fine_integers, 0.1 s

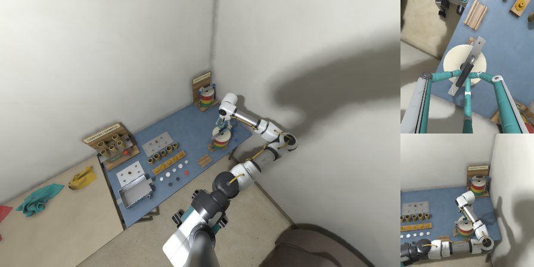R 305 -591 230, 1 1 -100, 98 -19 0, 9, tips 0 -22 199, 5 4 199, -3 4 200. Base. Head -46 59. Camera 34 -62 1106, 36 -37 -86, -72 -69 0
30545,-59053,22990,-24218,-19925,-216,868,0,-2150,19874,466,370,19922,-306,365,19965,0,0,0,-8092,10289

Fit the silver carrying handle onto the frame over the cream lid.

30546,-59102,22680,-24220,-19931,-216,1556,0,-461,19304,-1517,-826,18893,1780,-1054,18814,0,5,0,-8087,10289
